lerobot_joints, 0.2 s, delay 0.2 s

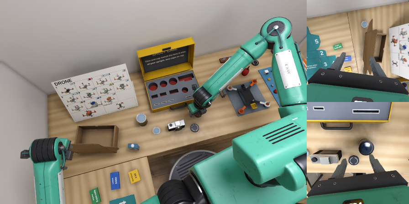R joints 106 21 -123 126 -93 59 -79, 402 -61 108, -1 0 -100, 0 -100 0, 67. L joints 132 97 -107 116 -96 112 -104, 404 581 342, 10 18 -98, 86 -50 0, 72. Torso joints 655. Base. Camera 141 245 1097, 40 -11 -91, -42 -91 -8
{"right_j1.pos": 106.4, "right_j2.pos": 20.5, "right_j3.pos": -123.3, "right_j4.pos": 125.6, "right_j5.pos": -93.0, "right_j6.pos": 59.2, "right_j7.pos": -78.7, "right_grip.pos": 61, "left_j1.pos": 132.4, "left_j2.pos": 96.6, "left_j3.pos": -106.9, "left_j4.pos": 116.0, "left_j5.pos": -95.6, "left_j6.pos": 112.2, "left_j7.pos": -103.6, "left_grip.pos": 65, "t1.pos": 654.6, "forward.pos": 0.0, "left.pos": 0.0, "turn_left.pos": 0.0}

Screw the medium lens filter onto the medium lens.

{"right_j1.pos": 106.1, "right_j2.pos": 21.0, "right_j3.pos": -123.5, "right_j4.pos": 124.9, "right_j5.pos": -92.7, "right_j6.pos": 59.0, "right_j7.pos": -79.9, "right_grip.pos": 61, "left_j1.pos": 132.1, "left_j2.pos": 95.6, "left_j3.pos": -107.3, "left_j4.pos": 115.7, "left_j5.pos": -95.5, "left_j6.pos": 111.5, "left_j7.pos": -103.0, "left_grip.pos": 65, "t1.pos": 654.6, "forward.pos": -30.8, "left.pos": 5.2, "turn_left.pos": 4.6}
